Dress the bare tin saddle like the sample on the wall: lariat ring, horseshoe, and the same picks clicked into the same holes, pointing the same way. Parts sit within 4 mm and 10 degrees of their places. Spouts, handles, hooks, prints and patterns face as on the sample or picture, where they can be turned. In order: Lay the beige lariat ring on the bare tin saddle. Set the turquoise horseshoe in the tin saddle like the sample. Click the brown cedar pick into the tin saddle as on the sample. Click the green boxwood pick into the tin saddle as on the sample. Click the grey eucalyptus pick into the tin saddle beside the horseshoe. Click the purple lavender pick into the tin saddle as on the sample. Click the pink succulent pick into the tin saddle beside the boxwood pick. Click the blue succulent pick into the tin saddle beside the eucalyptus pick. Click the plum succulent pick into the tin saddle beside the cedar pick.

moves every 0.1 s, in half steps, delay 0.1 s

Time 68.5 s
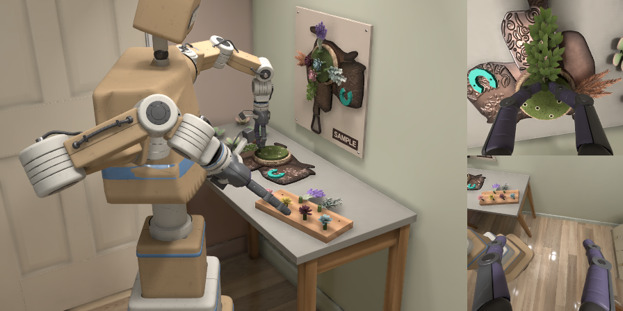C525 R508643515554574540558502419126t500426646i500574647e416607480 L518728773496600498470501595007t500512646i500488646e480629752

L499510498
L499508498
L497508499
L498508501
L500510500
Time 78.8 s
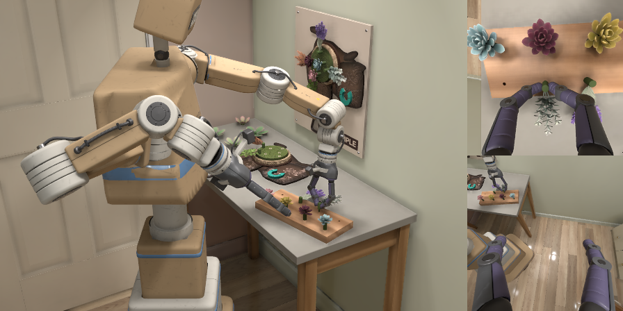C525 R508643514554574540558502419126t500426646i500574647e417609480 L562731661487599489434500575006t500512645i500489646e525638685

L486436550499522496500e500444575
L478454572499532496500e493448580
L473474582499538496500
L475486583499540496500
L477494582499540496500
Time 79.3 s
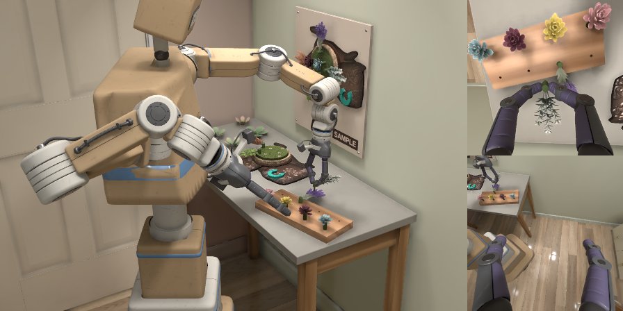C525 R508643514554574540558502419126t500426646i500574647e417609480 L558718675489599491452503588006t500512645i500489646e524626705

L477498582501540496500
L477498582501540496500
L478498584501540497500
L477498582501538497500
L477498582501538497500
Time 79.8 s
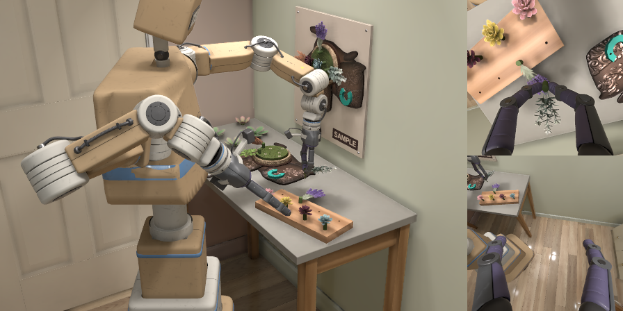C525 R508643514554574540558502419126t500426646i500574647e417609480 L553718697490599495486504599006t500512645i500489646e517622721

L477498582501540497500
L478498584501540497500
L478498584501540497500
L477498582501540497500
L477498582501540497500
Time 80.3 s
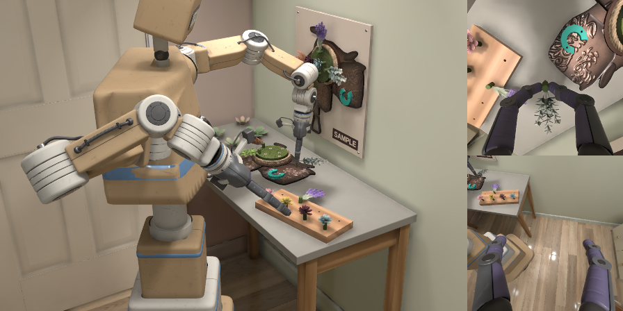C525 R508643514554574540558502419126t500426646i500574647e417609480 L548718718491600499522503598006t500512645i500489646e510620732

L477498582501540497500
L477498582502540499500e473506527
Re504498499 L477498582502540499500
L477498580502540499500e475506520
L479496582504540499500e474510518
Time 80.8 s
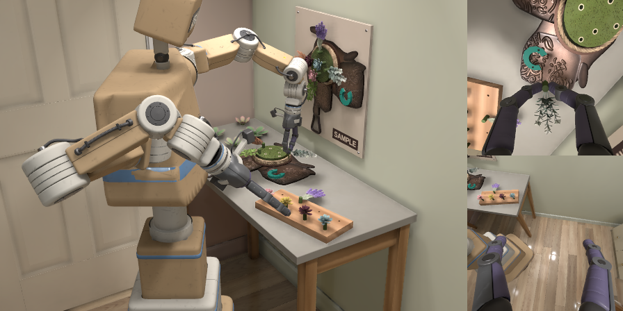C525 R508643514554574540558502418126t500426646i500574647e417610479 L543718740492600502554502584006t500512645i500489646e502620739

L477504580504538499500
L480504577502538499500
L481508569502534499500
L485512555503528501500e493518504
Re502498499 L488514537502520499500e495522504
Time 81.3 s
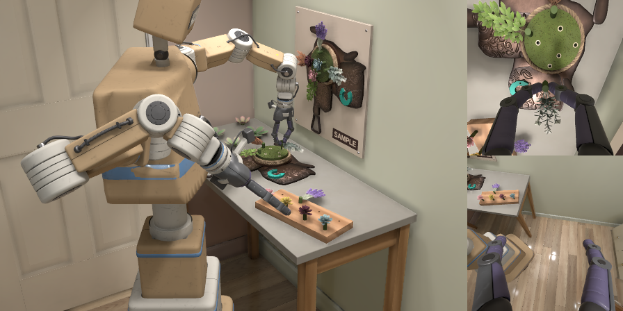C525 R508643515554574540558502419126t500426646i500574647e417609479 L538719760494600506579501561006t500512645i500489646e497622743

L494514521502512499500e501520497
L497508509
hold
hold
hold
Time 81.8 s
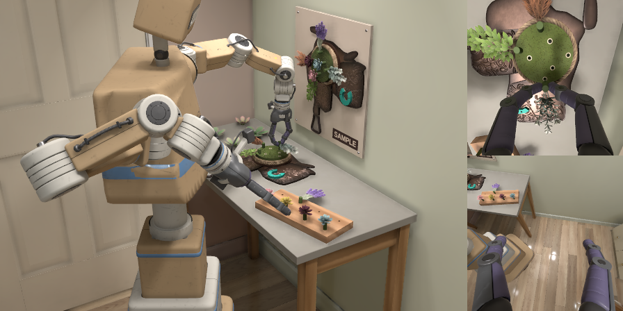C525 R508643515554574540558502418126t500426646i500574647e417609480 L537723766495600507585501553006t500512645i500489646e497625743

L497496499
Lt500488495i500518492
L497502499t500482491i500526486
L499506496t500481491i500527485
L499508496t500481490i500528484
L499510498
